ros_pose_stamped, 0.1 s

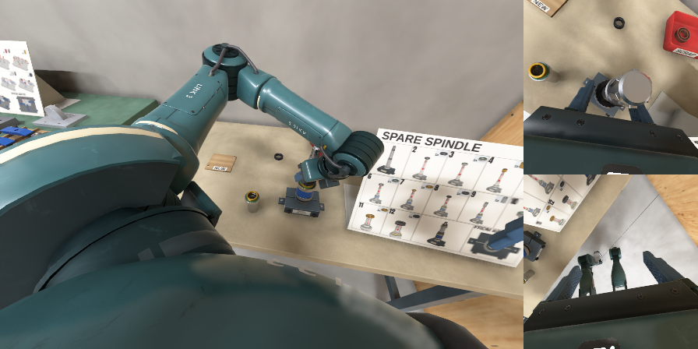R 387 -155 274, 0 0 -100, 0 -100 0, 110. L 422 212 143, 28 48 -83, 86 -51 0, 58. Base. Head 46 46. Camera 85 58 505, 48 50 -72, 72 -69 0
right_pose: {position: {x: 0.3875, y: -0.1546, z: 0.2739}, orientation: {x: -1.000, y: 0.000, z: 0.000, w: 0.000}}
right_gripper: {position: 0.1100}
left_pose: {position: {x: 0.4217, y: 0.2123, z: 0.1428}, orientation: {x: -0.830, y: -0.474, z: -0.254, w: 0.147}}
left_gripper: {position: 0.0576}
base: {forward: 0.0000, left: 0.0000, turn_left: 0.000}
head: {pan: 0.804, tilt: 0.803}

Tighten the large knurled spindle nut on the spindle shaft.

right_pose: {position: {x: 0.3873, y: -0.1546, z: 0.2745}, orientation: {x: -1.000, y: 0.000, z: -0.001, w: 0.001}}
left_pose: {position: {x: 0.4209, y: 0.2124, z: 0.1443}, orientation: {x: -0.744, y: -0.601, z: -0.227, w: 0.185}}
base: {forward: 0.0001, left: 0.0001, turn_left: 0.000}
